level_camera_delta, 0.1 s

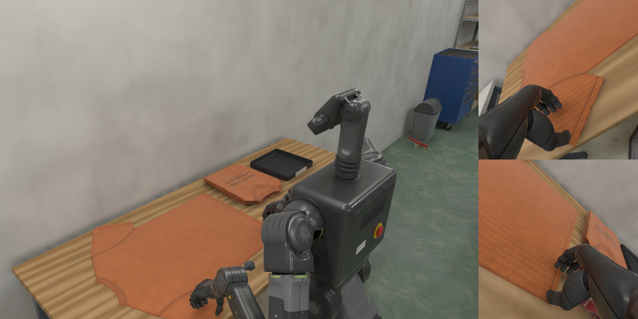R 161 951 1339, 0 100 1, -74 -1 67, 45, tips 15 17 124, 21 77 125, 4 77 125, -12 78 122, -27 79 109. L -76 951 885, 0 100 0, 74 0 -68, 45, tips 15 -17 124, 21 -77 125, 4 -77 125, -12 -78 122, -28 -80 109. Base. Camera 992, 1 43 90, 100 -2 0

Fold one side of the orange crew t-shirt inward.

R500502500500500500501t500499500i500500500m500500500r500500500l500501500 L500502500500500500499t500500500i500501500m500500500r500500500l500500500 B500500500
